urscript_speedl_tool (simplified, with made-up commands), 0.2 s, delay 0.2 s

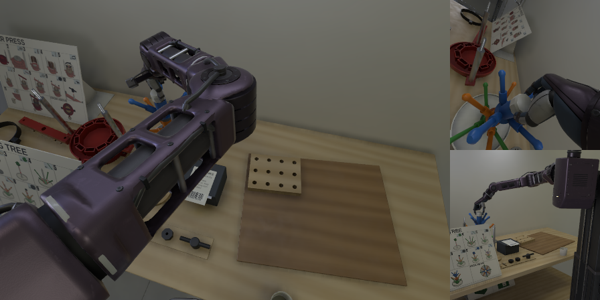R -215 478 526, 1 100 -1, -57 2 82, 18, tips 12 19 104, 13 63 105, 5 36 57, -8 34 51, -17 33 46. Base. Camera 747, -4 83 56, 100 5 0

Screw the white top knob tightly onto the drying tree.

speedl(in_tool([0.001, 0.002, -0.001, -0.02, 0.03, 1.85]), a=5)
rq_move(243)
set_thumb([0.002, -0.005, -0.001])
set_index([-0.002, 0.005, 0.000])
set_middle([0.000, 0.000, 0.000])
set_ring([0.000, 0.000, 0.000])
set_little([0.000, 0.000, 0.000])
set_base([0.000, 0.000, 0.00])
